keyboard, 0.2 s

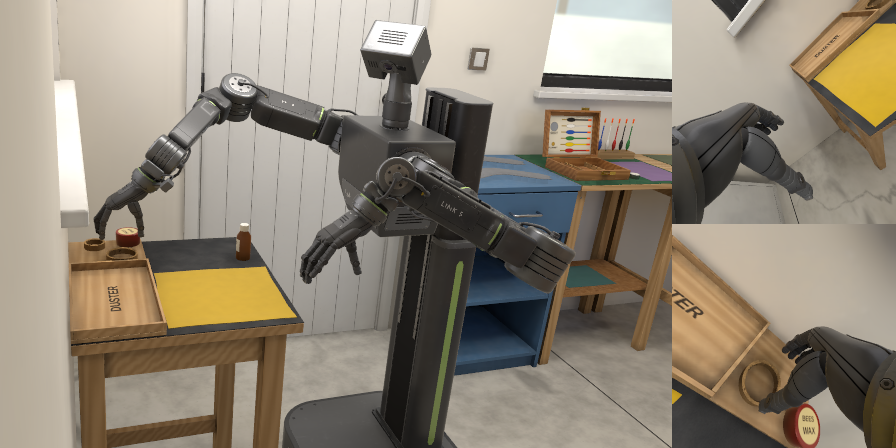R -425 572 1403, 0 100 0, -94 0 -35, 69, tips 13 -1 105, 17 81 106, 4 79 105, -11 78 103, -24 81 90. L 37 485 1094, 0 100 0, 93 0 36, 81, tips 13 10 103, 18 -89 104, 3 -90 105, -11 -90 102, -24 -88 86. Base. Camera 642, 3 34 94, 100 -9 0

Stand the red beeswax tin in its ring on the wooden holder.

R> a3 r6 w24 z4
